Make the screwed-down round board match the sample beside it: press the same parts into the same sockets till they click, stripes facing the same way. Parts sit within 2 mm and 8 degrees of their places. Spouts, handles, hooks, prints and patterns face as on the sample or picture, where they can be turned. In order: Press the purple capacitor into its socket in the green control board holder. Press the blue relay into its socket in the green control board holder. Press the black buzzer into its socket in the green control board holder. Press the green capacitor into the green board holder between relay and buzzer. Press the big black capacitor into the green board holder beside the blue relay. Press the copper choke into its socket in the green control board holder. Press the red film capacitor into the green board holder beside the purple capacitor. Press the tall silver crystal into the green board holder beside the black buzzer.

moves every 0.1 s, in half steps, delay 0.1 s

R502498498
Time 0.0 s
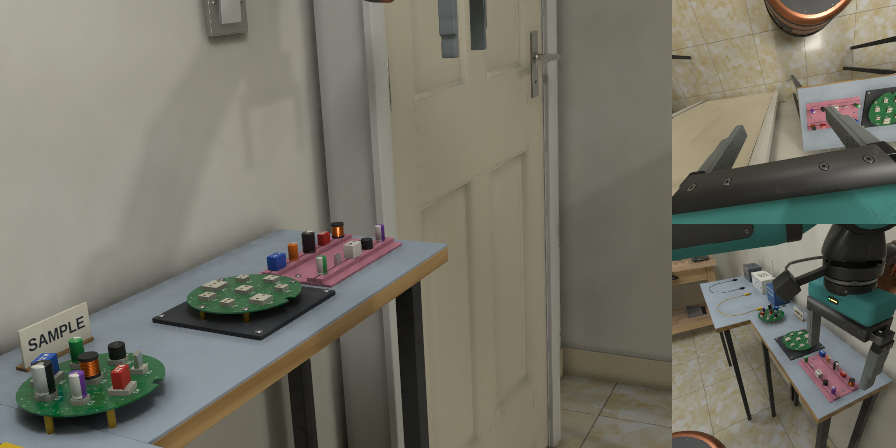C514 R543521550500600500455500411110

R494500491500500502500
R484506481503500504492
R466514460503500506500
R446522439506498509491
R425530419507498513500
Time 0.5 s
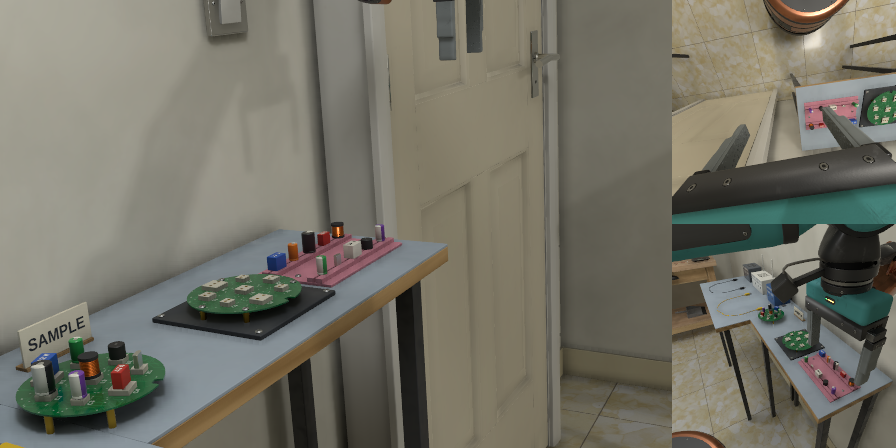C514 R541522548499600501455500411102

R410536403509498517493
R402540394508498519500
R398540391508498521493
R398540391508498521500
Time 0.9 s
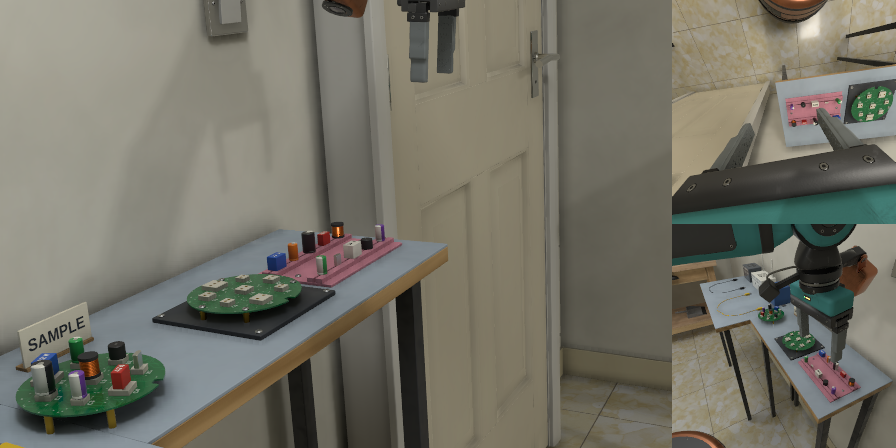C514 R529528535492600505456501410088

R398542391508498521493
R398542391508498521500
R398542391508498521493
R397540389508498521500
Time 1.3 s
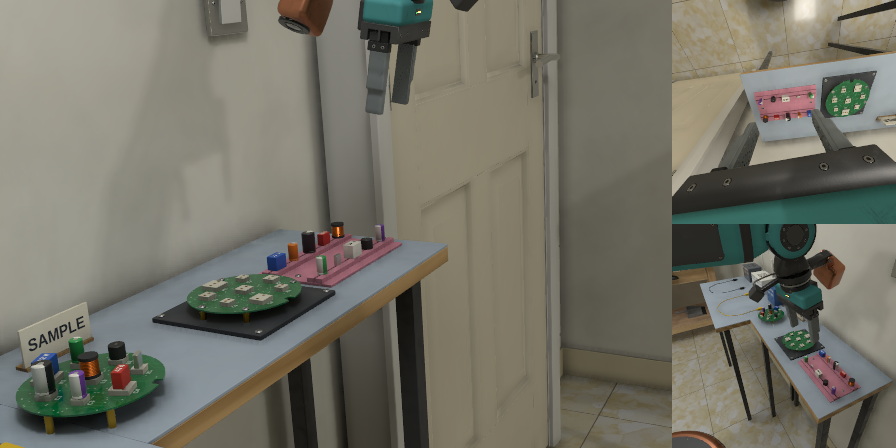C514 R513535518482598509457500410074

R399540389508498521493
R397540389508498521500
R398542391508498521493
R398542391508498521500
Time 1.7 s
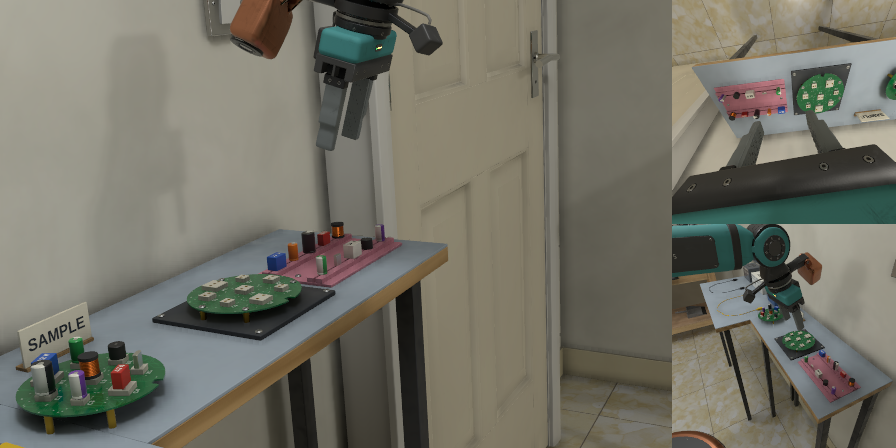C514 R497541502472595514458500409060

R398542391508496521493
R397542389508496521500
R397540389508496521493
R397540389508498521500
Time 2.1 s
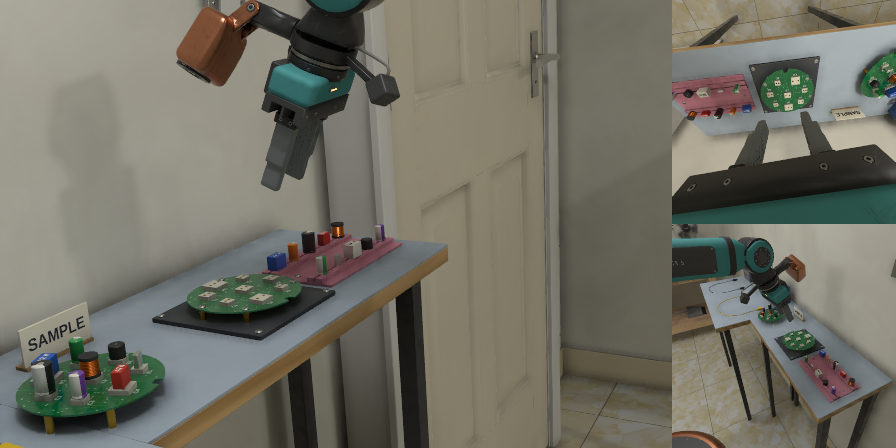C514 R481548485462591518459501409046

R398540391508498521494
R400540395508498519500
R405536398506498519497
R418530414505498515500
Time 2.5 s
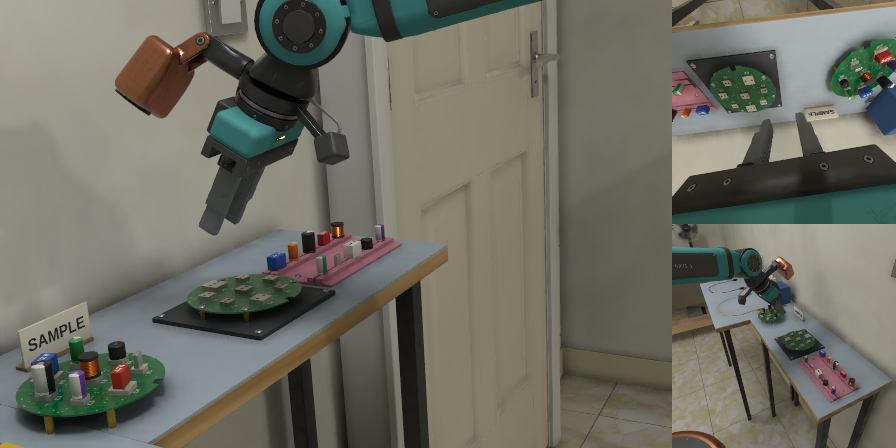C514 R465555468453586522460501409033

R438524432503498514500
R461514457
R479506476501498506500
hold
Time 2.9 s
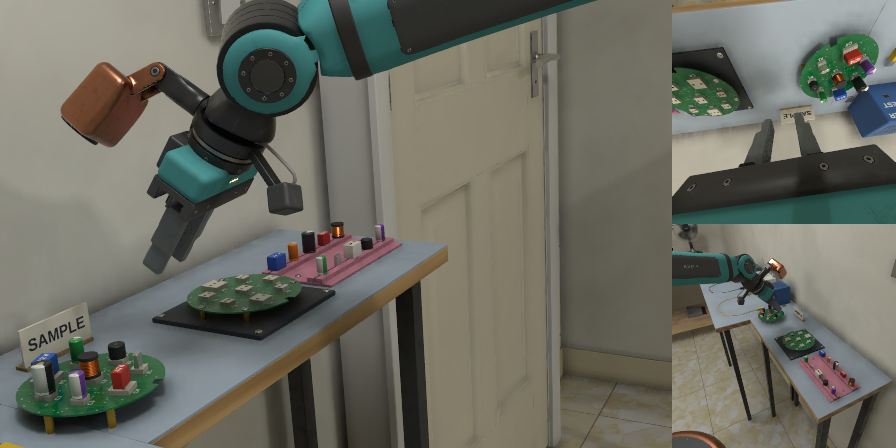C514 R454559457447581523460500408030

R500498498
R502498500
hold
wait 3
R504496501
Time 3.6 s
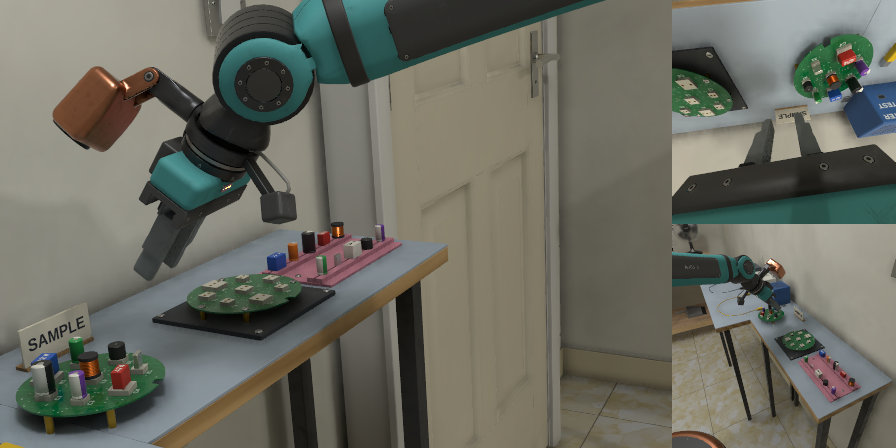C514 R453560455446581523461500408030

R504494501
hold
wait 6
R509498513500502500500
R518498529500504500500
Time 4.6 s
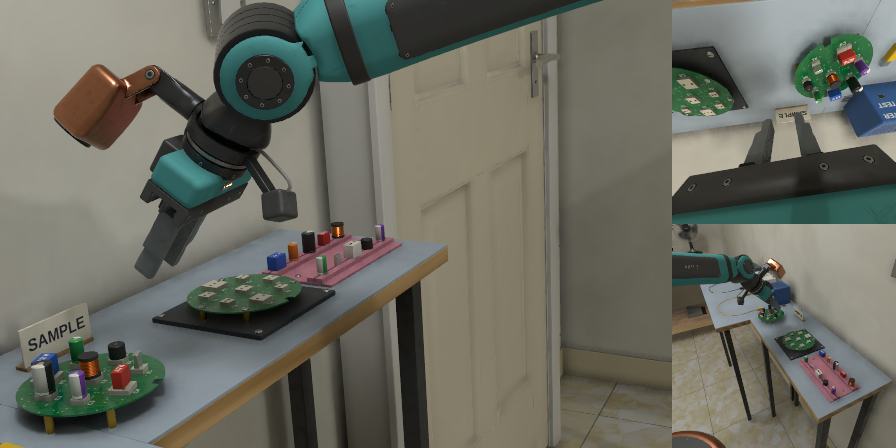C514 R453559455446581523461500408030

R536498560500506500500
R551498586500508500500
R564500610500512500500
R571500625500514500500
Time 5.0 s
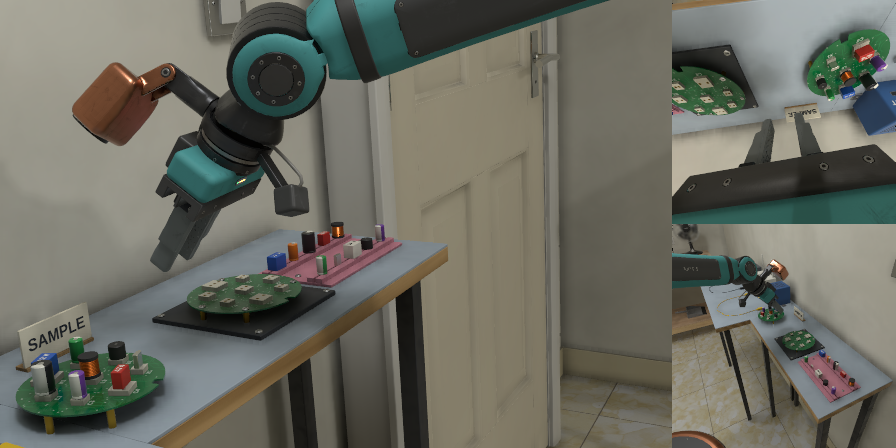C514 R457559462446581524459500409030

R574500632500514500500
R577500634500514498500
R577500636500514498500
R577500636500516498500
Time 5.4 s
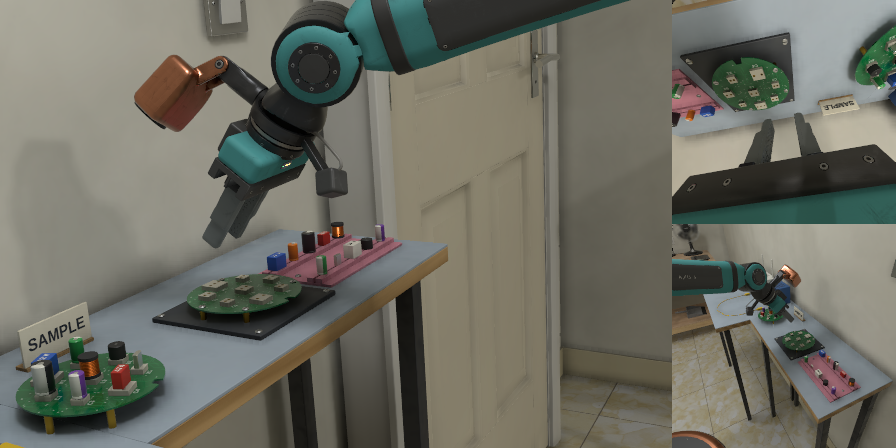C514 R467560482448581528453499412030

R577500636502516500500
R577500634502516500500
R574500630502514500500
R570500621502514500500
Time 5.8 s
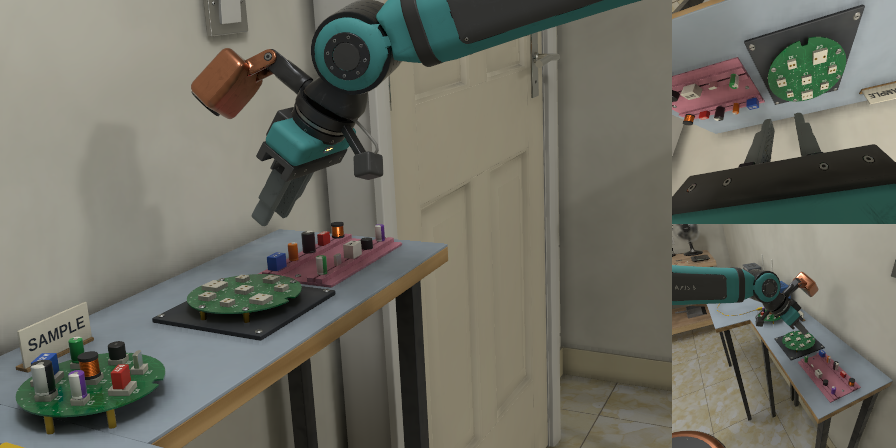C514 R479560503451581531446499416030

R555500597
R542498571502508500500
R524498542
hold
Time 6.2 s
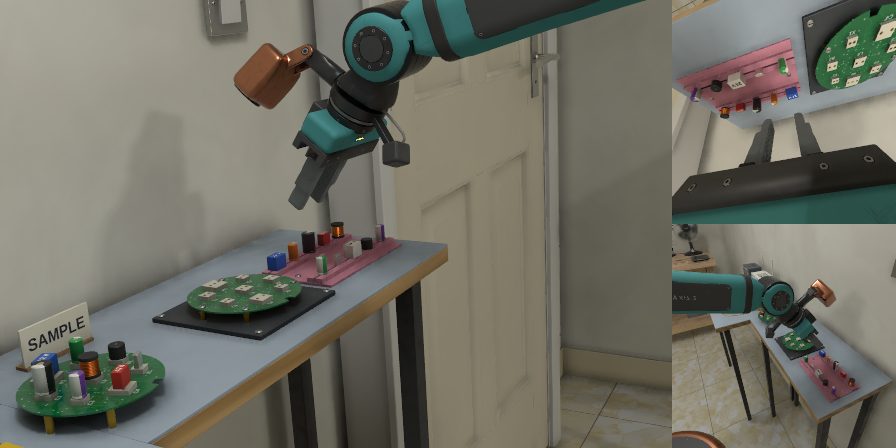C514 R488561520453581534441499419030

hold
hold
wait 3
R502498498
hold
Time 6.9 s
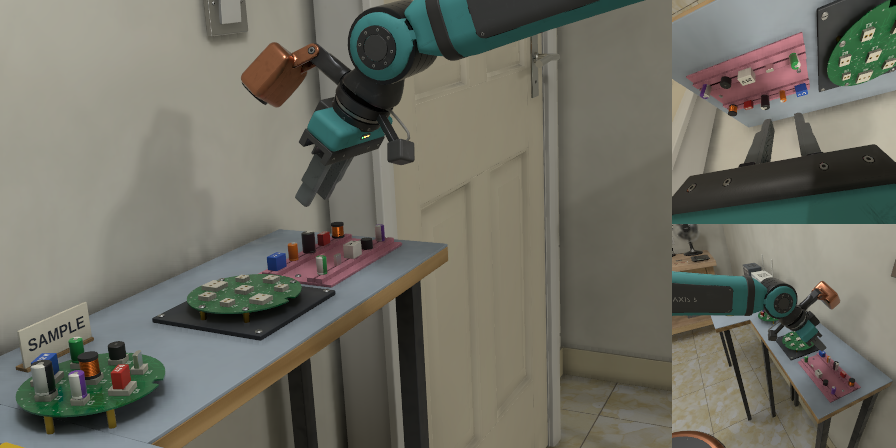C514 R489561522453581535440500420030

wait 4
R511500506
R524502518500498502497
R548508538503496504500
R568514556503492506500
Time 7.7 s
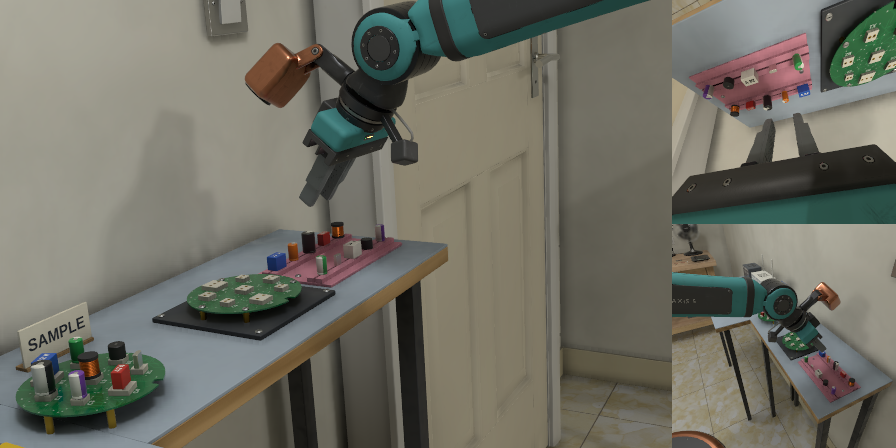C514 R491561524453581535440500420027

R587518571505490507500
R597522581505488507496
R593528580505490507500
R579532570505490505500
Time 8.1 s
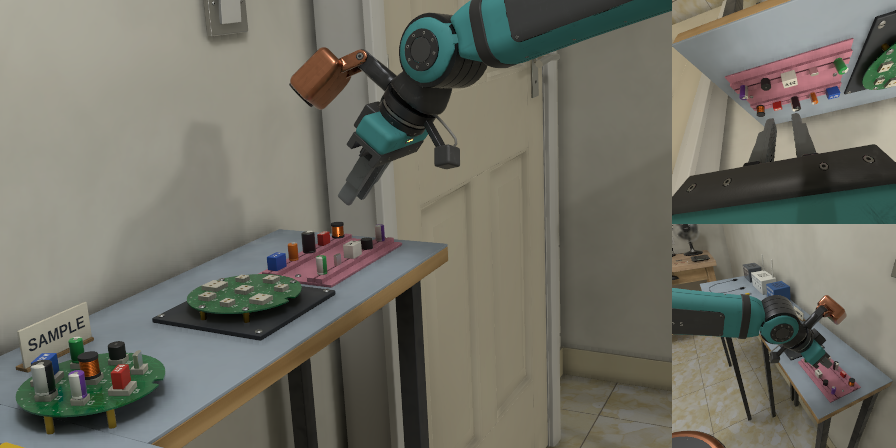C514 R504564534448578534445500417023

R552538549
R526536530
R510526512
hold
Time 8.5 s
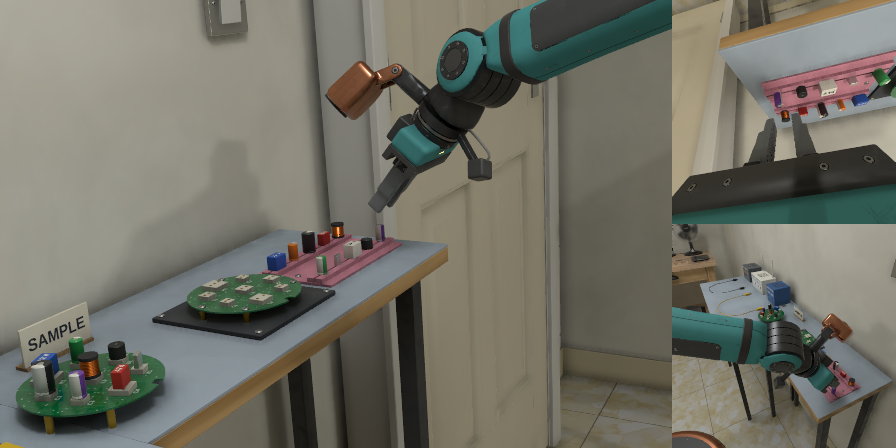C514 R512570542445577533448500415023

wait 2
R500498500
hold
R500498500500500502500
hold
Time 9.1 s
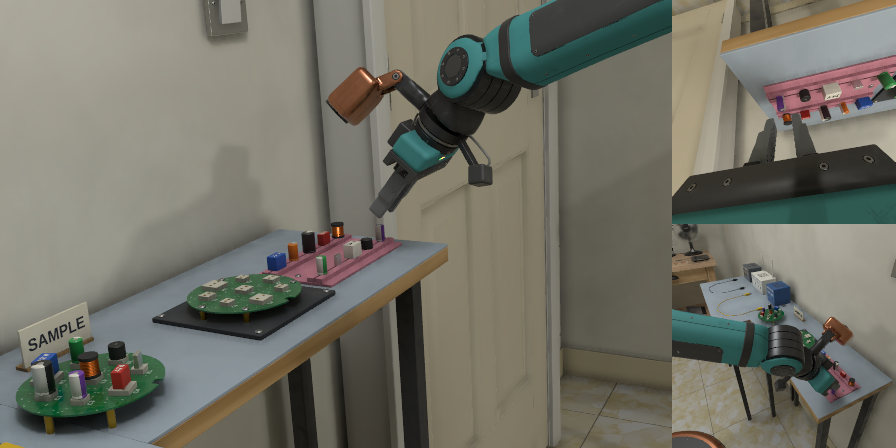C514 R512571543445577533448500415023

hold
hold
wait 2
R500508500
R498518500
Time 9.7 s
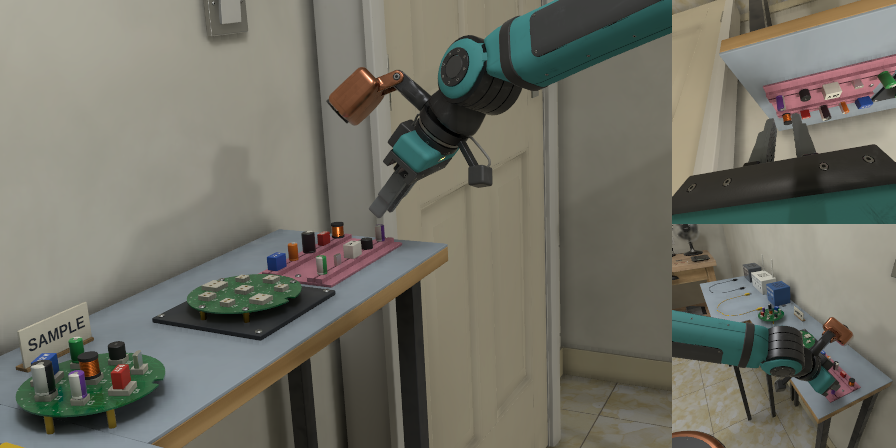C514 R512571543445576534448500415023

R494530503
R493538503
R493538503
R494534503
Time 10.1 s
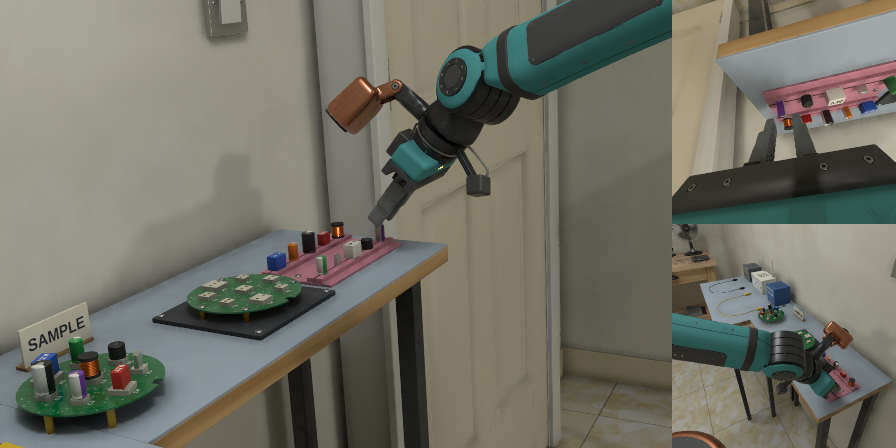C514 R511575543445576533448500415023

hold
R500510500
hold
R502500500500500500477
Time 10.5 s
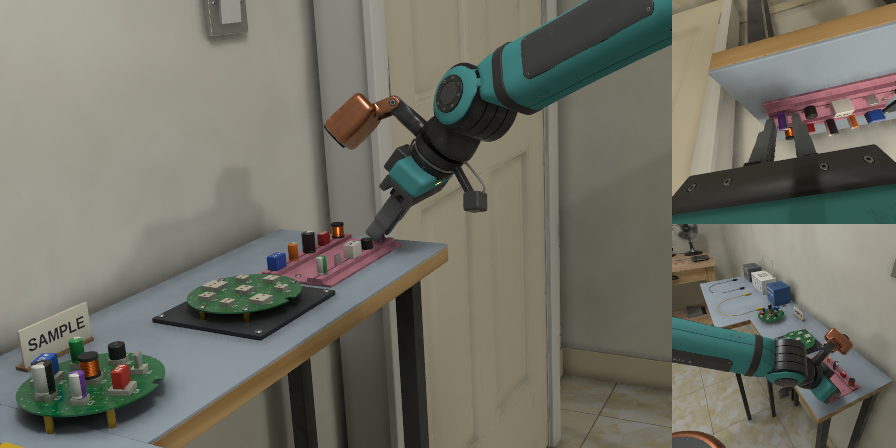C514 R510580544445576534448500415023

hold
hold
hold
hold
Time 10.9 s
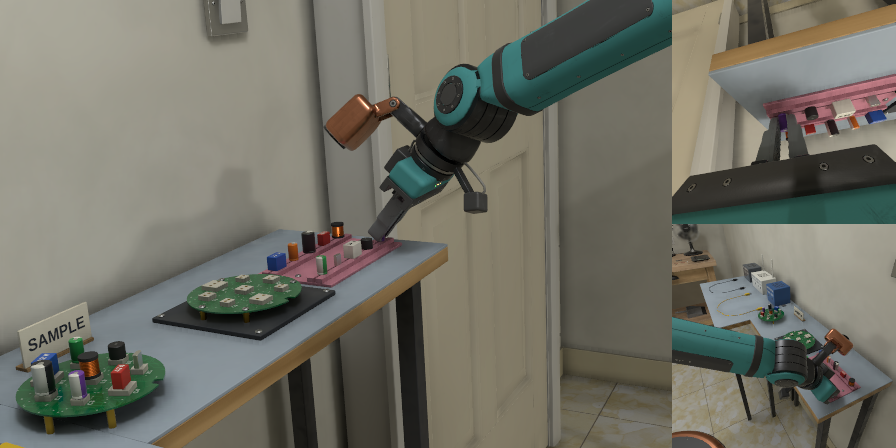C514 R510580544445576533448500415011

hold
R500484498
R500464498
R497432494
R491408483
R469416453
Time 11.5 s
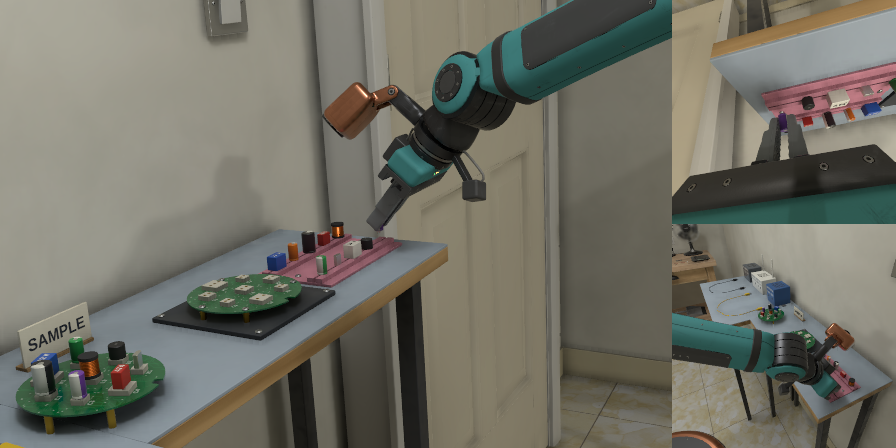C514 R510574544445576533448500415011

R446438421
R425468394
R416484382500500500500
R413492376
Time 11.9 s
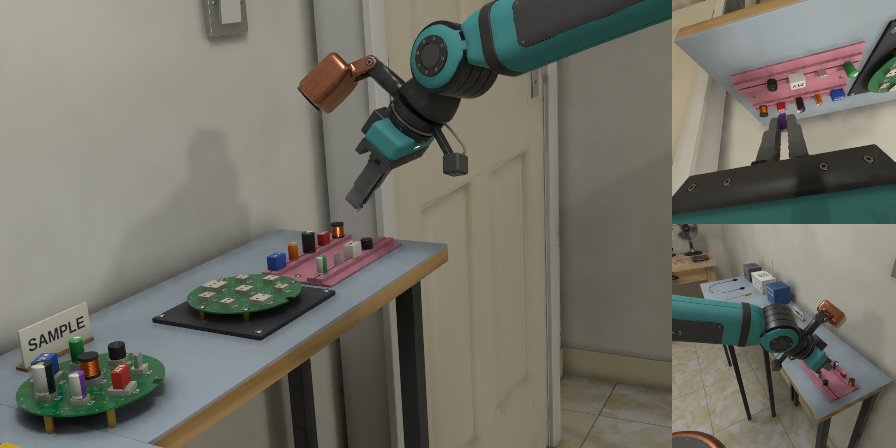C514 R501565533445577534448500415011

R411496375
R411496375500502502500
R411498375
R411498375
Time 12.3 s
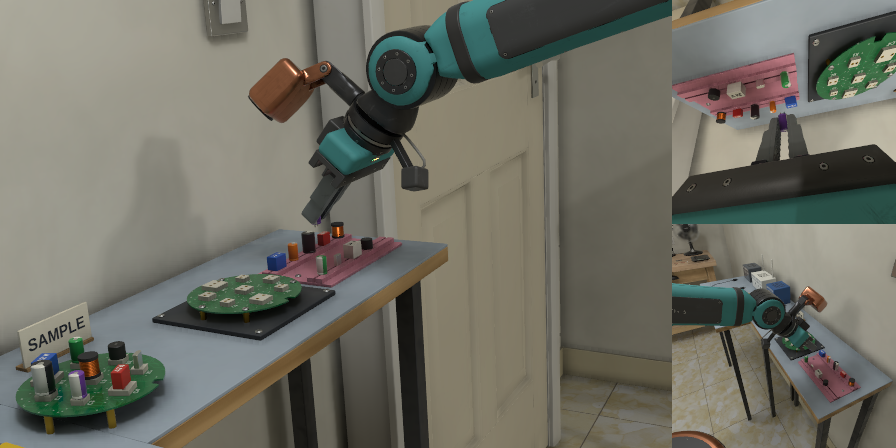C514 R488565514446577535447501415011

R411498375
R411498375
R415500378498500500500
R427512396
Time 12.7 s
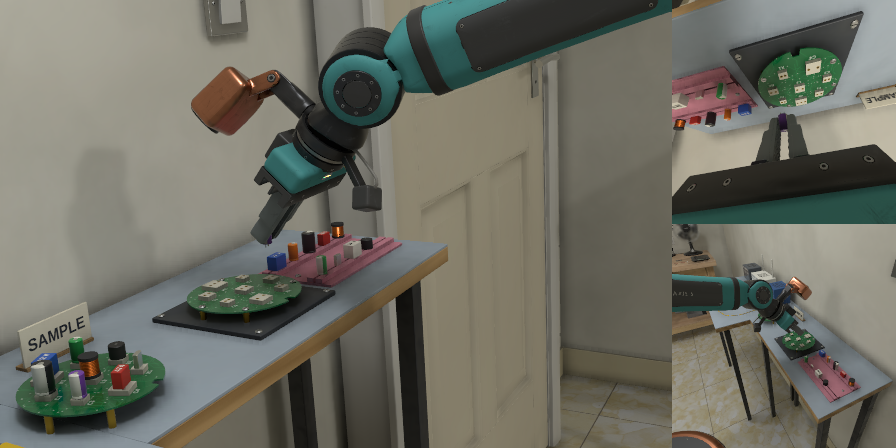C514 R474565494446576535446501416011

R444524419
R466536450
R485536474
R496526489
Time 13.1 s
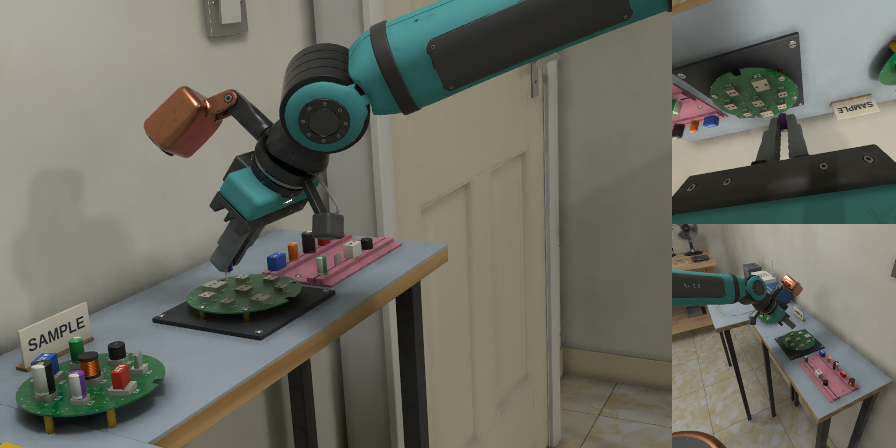C514 R465568482446577535446500416011

hold
hold
R502500500
hold
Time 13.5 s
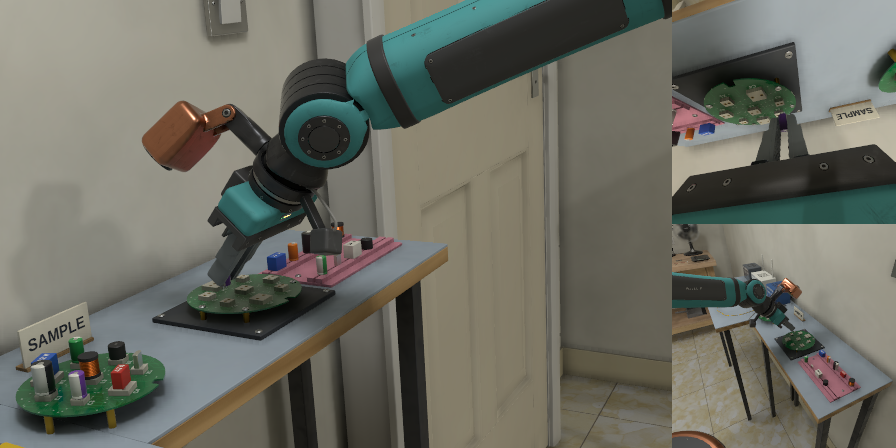C514 R464571481446577535446500416011

hold
hold
hold
R502498502
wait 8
R502508500
R502518500
R502526500
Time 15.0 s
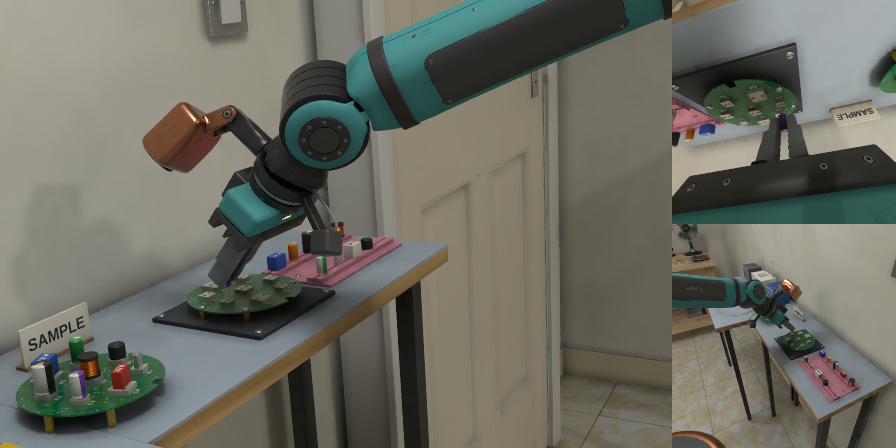C514 R465572482446577535446500416011

R500524500
R500522502
R500518502
R498522502
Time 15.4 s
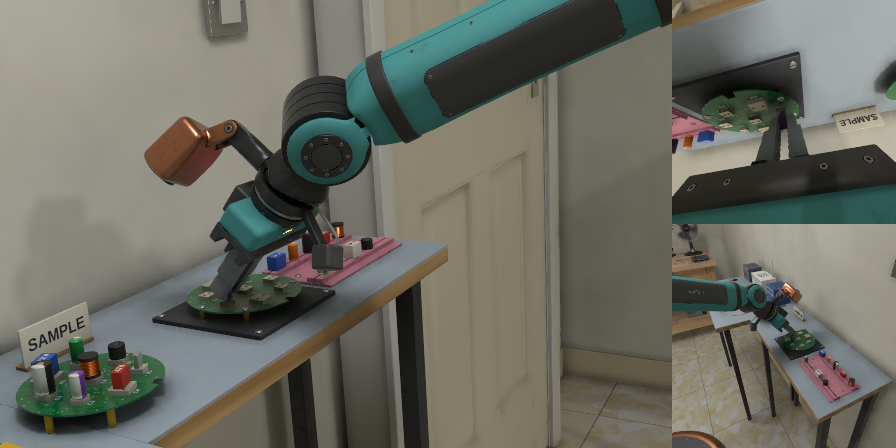C514 R464576482446576535446500416011

R498522502
hold
hold
hold
R498516500
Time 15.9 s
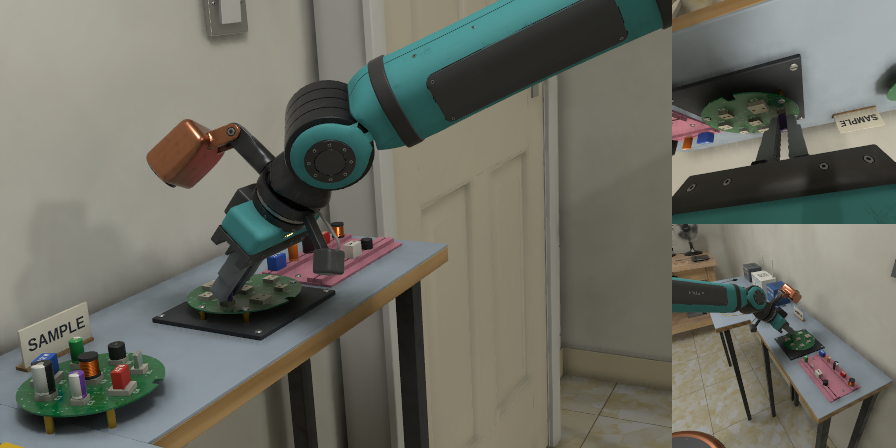C514 R464576482445576535446500416011

R500508500
R502502500
R502496500
R502494500
hold
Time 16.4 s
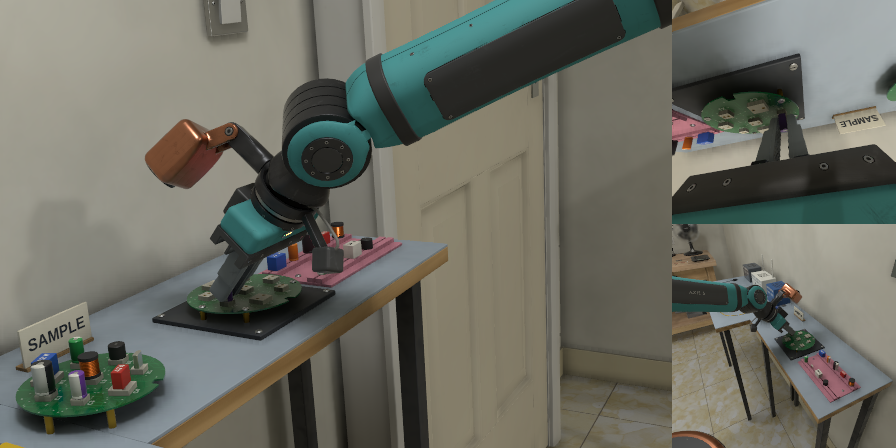C514 R464576482446576535446500416011

hold
hold
R502494500500500500510
R502494500500500500508
hold
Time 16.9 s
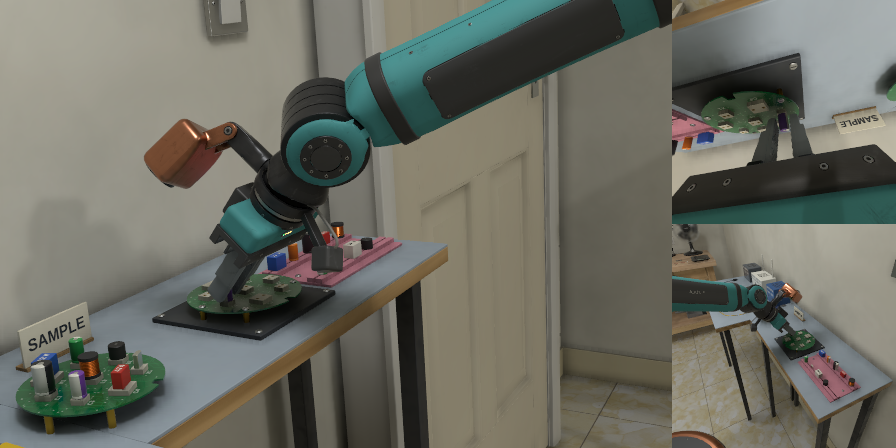C514 R464576482446577535446500416021

hold
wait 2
R502482500
R505466503
R510442520
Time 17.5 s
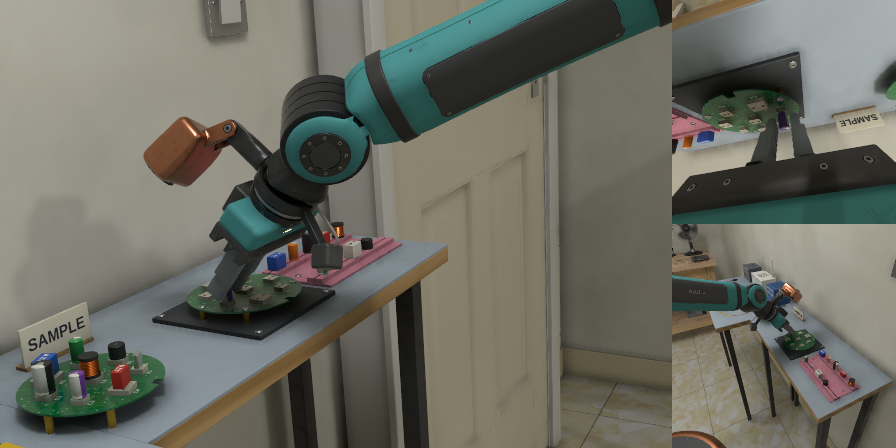C514 R464575482446577535446500416019

R521432545500500502506
R532446581
R544470612500498502504
R552490635
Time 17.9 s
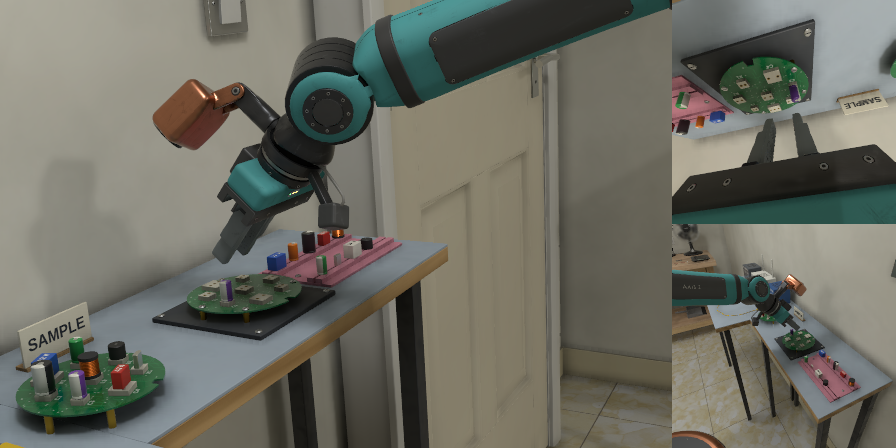C514 R467566489446576534446500416028

R556500642502498502503
R553508637
R546516622
R531526588
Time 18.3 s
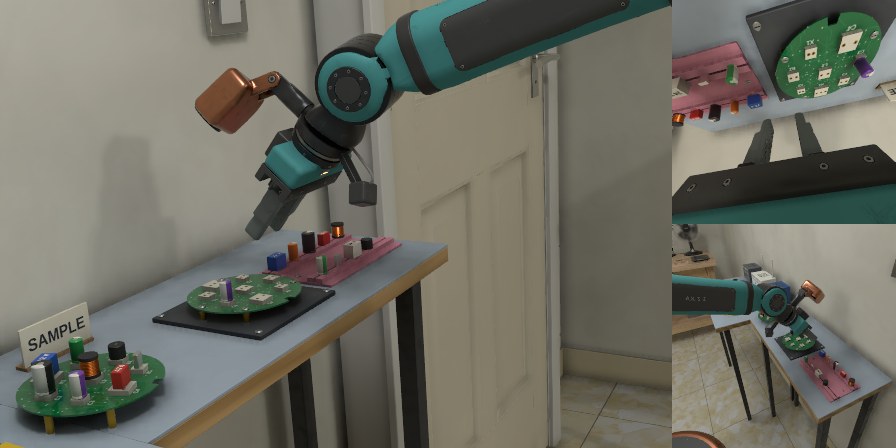C514 R475566510444576534448500415031

R514532552500500500500
R505526524
hold
hold
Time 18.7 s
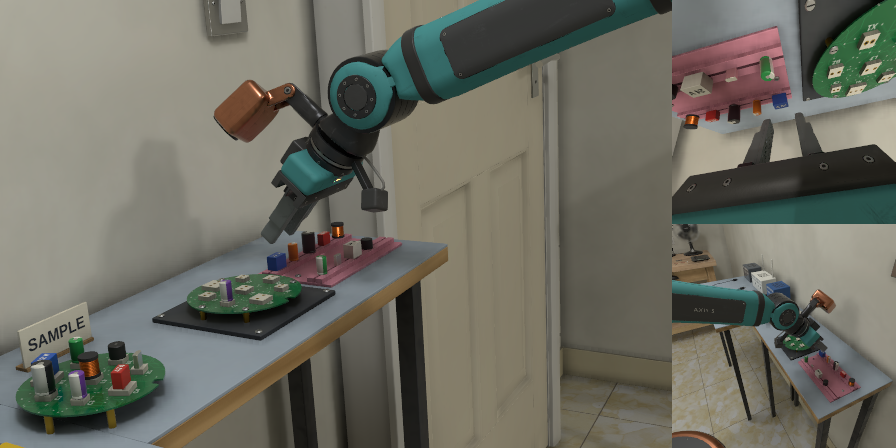C514 R477571519444576534448499415031

hold
hold
hold
hold
R502498498
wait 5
R498506500
R496516501
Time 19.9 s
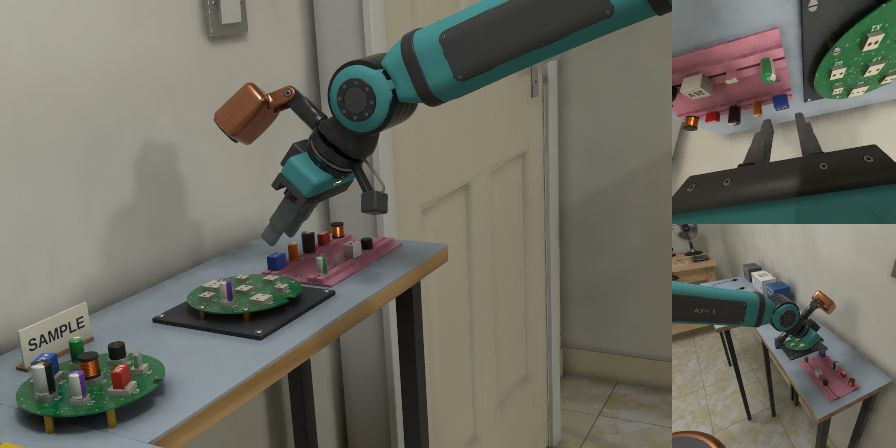C514 R477571519444576534448500415031

R493530503
R493538503
R493538505
R494534503
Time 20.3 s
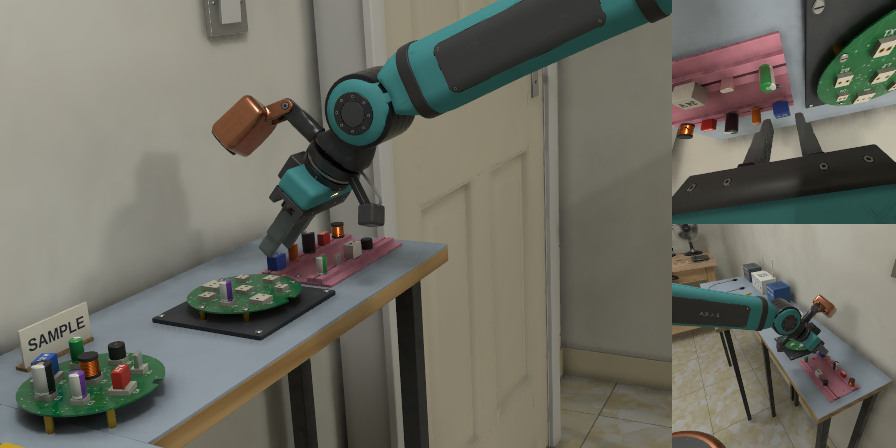C514 R476576520444576534448500415031

R496522503
hold
hold
R502498500500500500469
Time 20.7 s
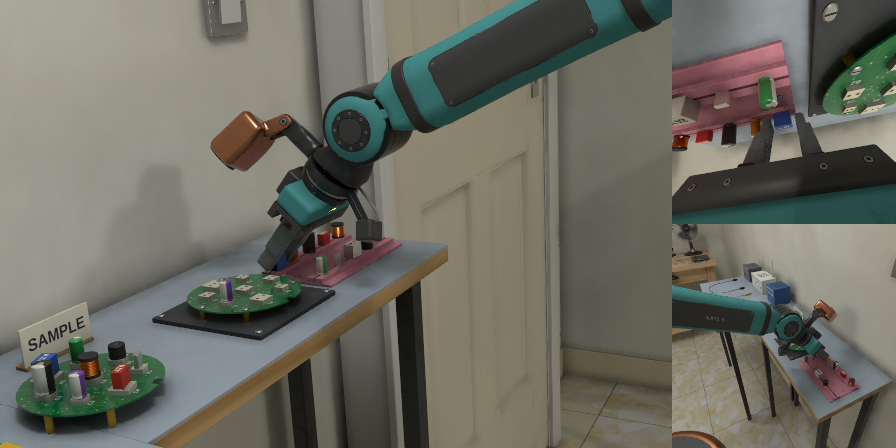C514 R475580521445576534448500415031

hold
hold
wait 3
R502484498
R500466498
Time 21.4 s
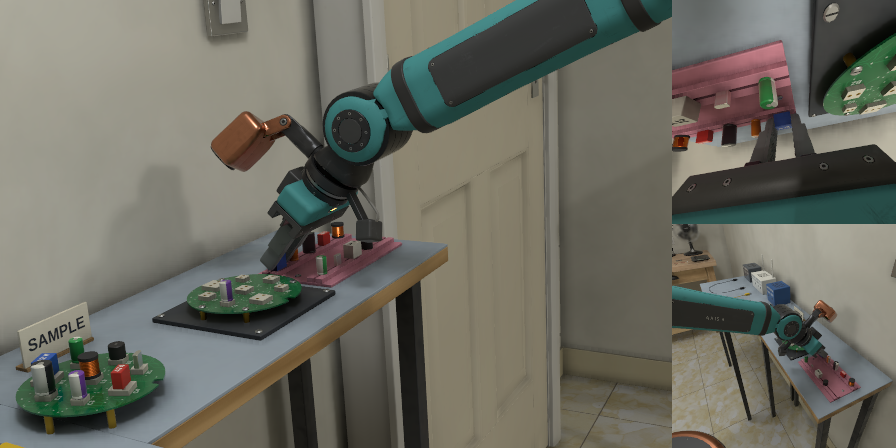C514 R475580521445576534448500415021

R499434494
R491412487
R471418457
R447438427
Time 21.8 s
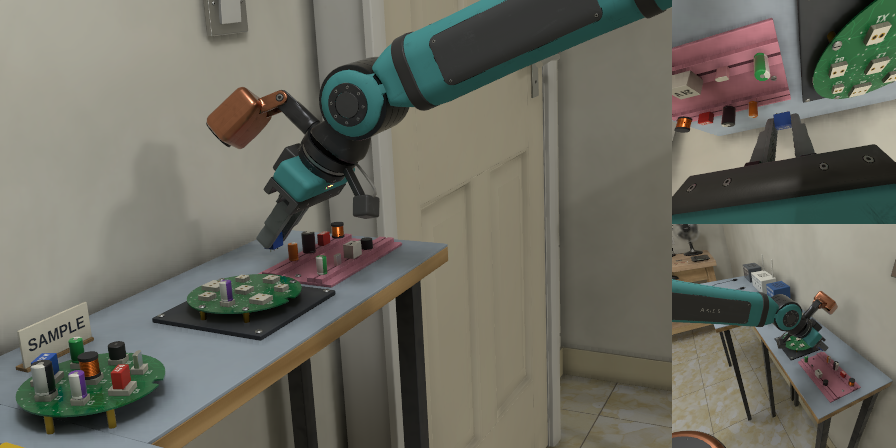C514 R475570520445576534448500415021

R428466400
R422486389
R432506401
R446524423500498500500
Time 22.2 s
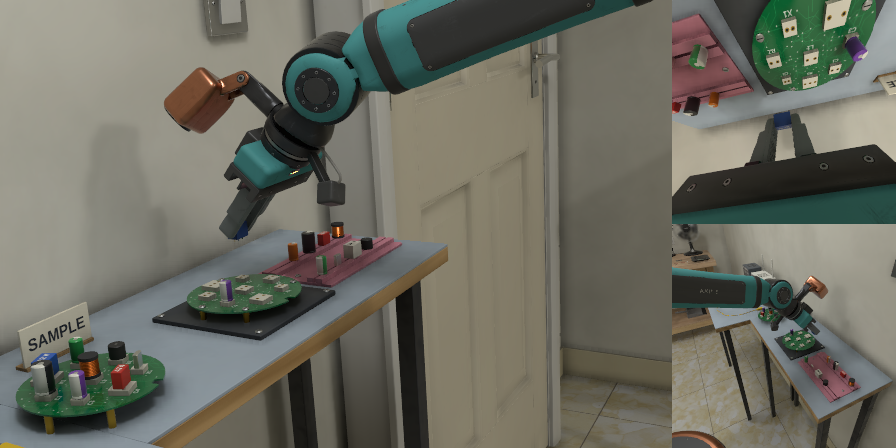C514 R464565505445576534447500415021

R468534451
R485536474
R496526491
hold
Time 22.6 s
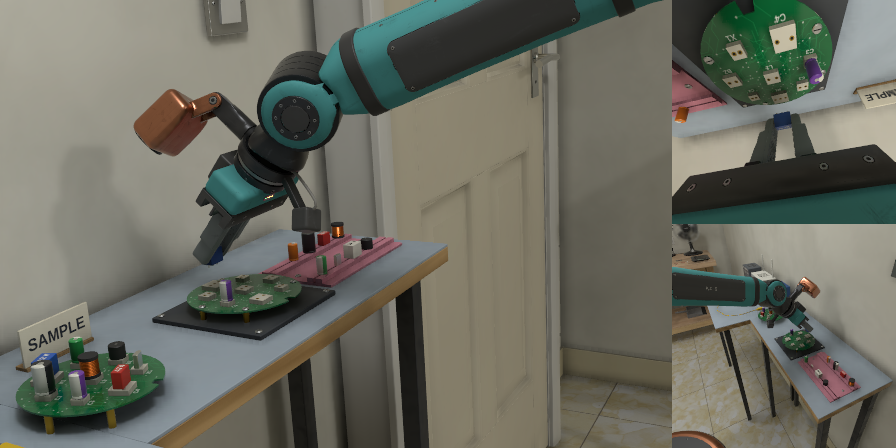C514 R459570497445576534448500415021

hold
hold
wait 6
R502508500
R502516500
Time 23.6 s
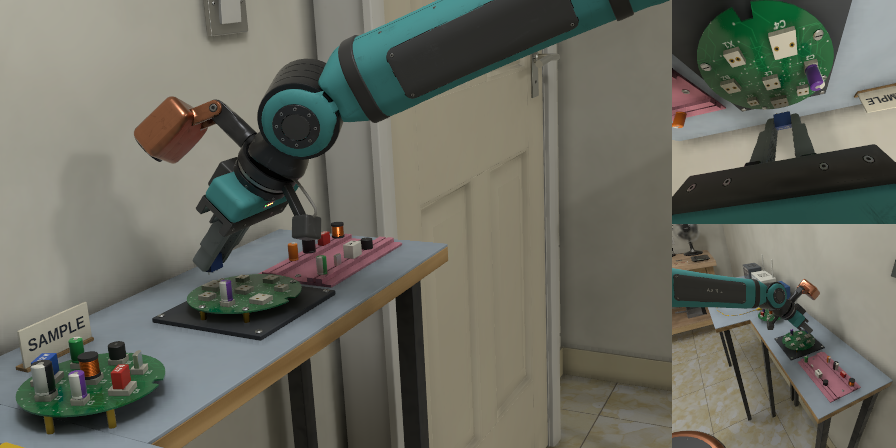C514 R459571497445576534448500415021

R502522500
R502522500
R502520500
R500516500
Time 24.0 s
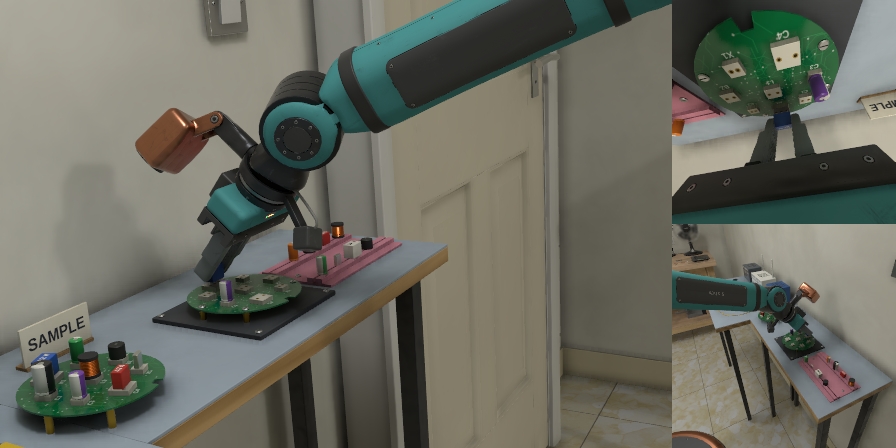C514 R459575497445576534448500415021

R500516500
R498520500
R498524500
R496528503
